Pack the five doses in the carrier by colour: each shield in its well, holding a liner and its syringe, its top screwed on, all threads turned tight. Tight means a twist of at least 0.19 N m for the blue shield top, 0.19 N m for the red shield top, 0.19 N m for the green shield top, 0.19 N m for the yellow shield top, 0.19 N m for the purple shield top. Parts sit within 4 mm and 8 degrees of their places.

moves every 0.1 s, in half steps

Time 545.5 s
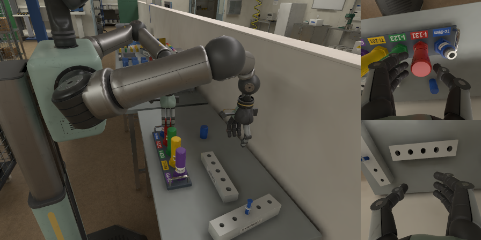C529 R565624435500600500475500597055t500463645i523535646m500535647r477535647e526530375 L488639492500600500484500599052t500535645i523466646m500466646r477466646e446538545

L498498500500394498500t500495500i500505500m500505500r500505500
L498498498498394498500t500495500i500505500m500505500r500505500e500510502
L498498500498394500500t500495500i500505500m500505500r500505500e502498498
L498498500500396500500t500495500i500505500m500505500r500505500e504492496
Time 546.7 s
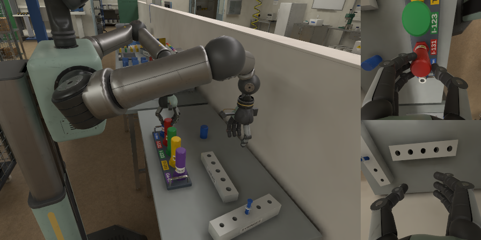C529 R565624435500600500475500597055t500463645i523535646m500535647r477535647e526530376 L488639493500600500401500490043t500531645i523484647m500470647r477482647e446538545

Lt500498500i500501500r500499500
Lt500486496i500505498m500506499r500505498
Lt500475491i500511495m500513497r500511495
Lt500468487i500516493m500517496r500516494
Lt500470487
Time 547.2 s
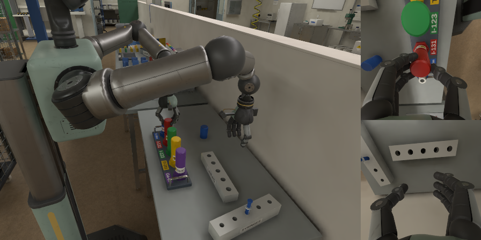C529 R565624435500600500475500597055t500463645i523535646m500535647r477535647e526530375 L488639492500600500401500490038t500527644i523485646m500472646r477484646e446538545

Li500516493m500517495r500517494
Li500516494
hold
L498496500500502500500
L498496500500514500500
L498498500500530500500
L498498500500554502500e504490496
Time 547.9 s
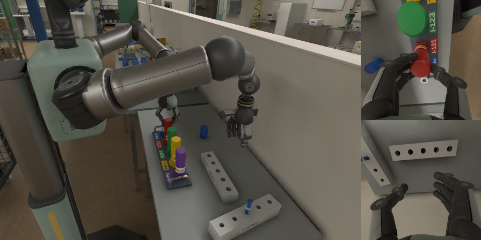C529 R565624435500600500475500597055t500463645i523535646m500535647r477535647e526530376 L488639493501600500400501501038t500527644i523486646m500472646r477484646e445538546

L498498500500574502500
L498498500500590500500
L498498500500602500500e503482490
L498498500502604502500
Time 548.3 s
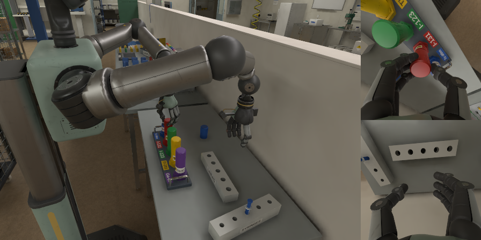C529 R565624435500600500475500597055t500463645i523535646m500535647r477535647e526530376 L488639493500600500420500560037t500527644i523486646m500472646r477484646e445535545

L500498500502606502500
L500498500502606500500
L500498500502606500500e505482490
L500498500502606502500
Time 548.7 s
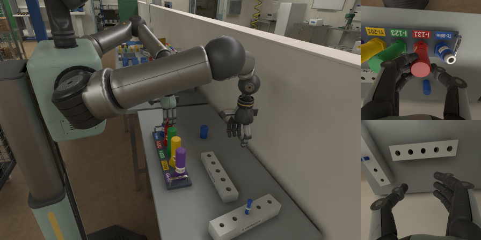C529 R565624435500600500475500597055t500463645i523535646m500535647r477535647e526530376 L488640493501600500477500597037t500527644i523486646m500472646r477484646e446532543

L500498498502606502500
L500498498502606500500
L500498498502604500500e505482490
L500496498502604500500
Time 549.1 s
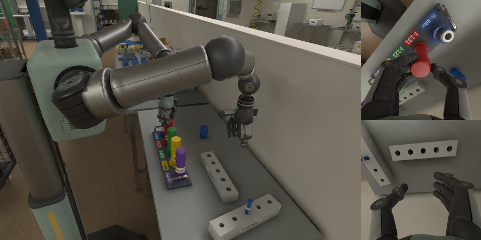C529 R565624435500600500475500597055t500463645i523535646m500535647r477535647e526530376 L488640493500600500553500585037t500527644i523486646m500472646r477484646e446529541

L500498498502606500500e507480485
L502498496502608500500
L502496496502606500500
L500498496502606498500e505482486
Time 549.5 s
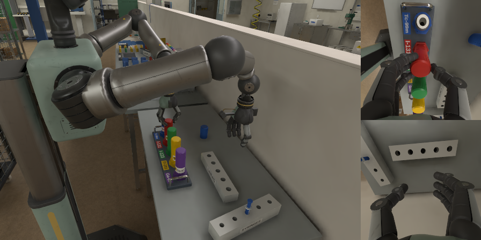C529 R565624435500600500475500597055t500463645i523535646m500535647r477535647e526530376 L488640493499600500599501512037t500527644i523486646m500472646r477484646e448525539

L500498496500606498500e502498498
L500496496500606498500
L498498496500606498500
L498498496502606498500e502502498
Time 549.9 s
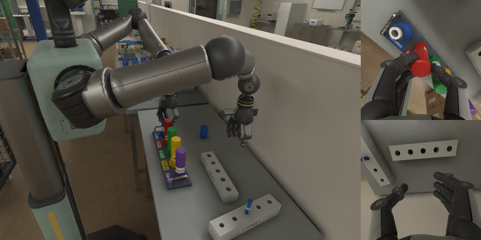C529 R565624436500600500475500597055t500463645i523535646m500535647r477535647e526530376 L488640493499600500578500438037t500527644i523486646m500472646r477484646e448523538

L498496494502604500500e501510506
L498496494500608500500
L498498496500606500500
L496498496500606498500e498504504
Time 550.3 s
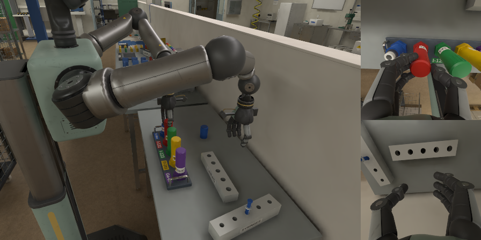C529 R565624435500600500475500597055t500463645i523535646m500535647r477535647e526530375 L488640492499600501512501401037t500527644i523486646m500472646r477484646e448523537

L496498496498606500500
L496498498498596500500
L496498498500586500500
L496496496500564500500
